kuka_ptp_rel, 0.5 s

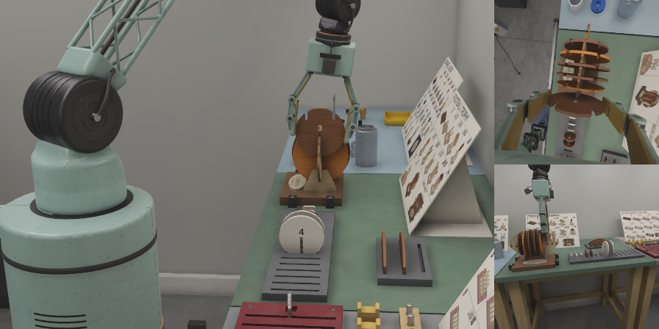R joints 38 40 101 9 44 -44, 652 -434 175, 0 14 -99, -1 -99 -14, 128. Torso joints 230. Base. Camera -1321 -517 700, 95 13 -29, 13 -99 -3

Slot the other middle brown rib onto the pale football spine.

PTP_REL {A1 -0.05, A2 4.08, A3 1.20, A4 0.99, A5 -5.20, A6 -1.26}
GRIP(118.8)
